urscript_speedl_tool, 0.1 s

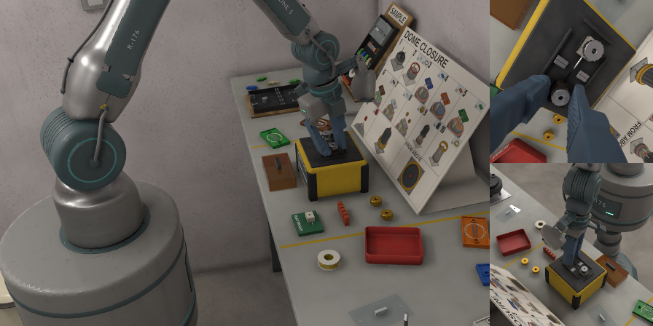R 140 689 1140, 18 98 9, 88 -20 44, 27. Camera 806, -6 53 84, 99 10 0

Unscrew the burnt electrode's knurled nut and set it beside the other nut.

speedl(in_tool([-0.013, -0.010, 0.001, 0.00, -0.26, 1.05]), a=5)
rq_move(180)
